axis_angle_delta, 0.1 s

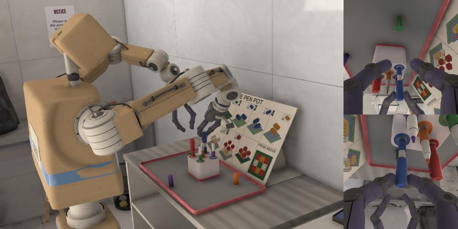R 497 26 960, -12 57 -81, -98 -18 1, 11, tips 0 -14 146, 0 14 146. L 482 143 957, 7 -40 -91, 98 18 0, 25, tips 0 21 146, 0 -20 147. Base. Camera -198 -1173 1439, 41 87 -27, 89 -44 -7

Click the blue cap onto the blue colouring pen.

right position: 0.0 0.0 -0.7; gripper: 0.0; thumb: 0.0 0.8 -0.3; index: 0.0 -1.2 -0.5
left position: 0.0 0.0 0.0; gripper: 2.5
base: 0.0 0.0 0.0
